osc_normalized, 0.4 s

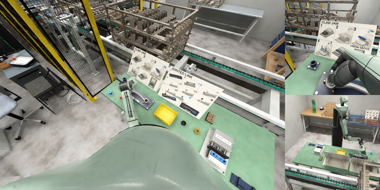R 688 234 965, 28 42 -86, 83 -55 0, 0, tips 19 44 148, 22 69 150, 8 54 76, -13 51 68. Base. Camera 101 10 1674, 57 8 -82, 14 -99 0

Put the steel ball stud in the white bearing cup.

[0.004, 0.001, -0.100, 0.000, 0.000, 0.000, 0.99, 0.000, 0.000, 0.000, 0.000, 0.000, 0.000, 0.000, 0.000, 0.000, 0.000, 0.000, 0.000, 0.000, 0.000, 0.000]
